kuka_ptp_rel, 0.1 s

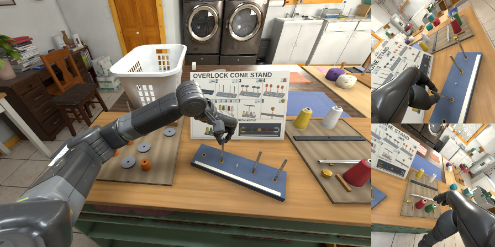R joints 109 66 -69 110 -99 92 -138, 469 -315 1115, 0 0 -100, 100 0 0, 96, tips 15 -12 123, 21 106 124, 4 106 125, -13 107 122, -28 104 102. L joints 70 39 -54 107 63 -75 18, 521 100 937, 4 -3 -100, -76 64 -5, 0, tips 15 -37 124, 17 -55 126, 7 -45 63, -10 -43 56, -22 -42 51. Torso joints 239. Base. Head 25 35. Camera 118 37 1338, 69 35 -63, 43 -90 -4

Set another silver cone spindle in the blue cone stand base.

L: PTP_REL {A1 -0.34, A2 0.06, A3 -0.12, A4 0.05, A5 -0.26, A6 0.30, A7 -0.01}
L: GRIP(0.1)
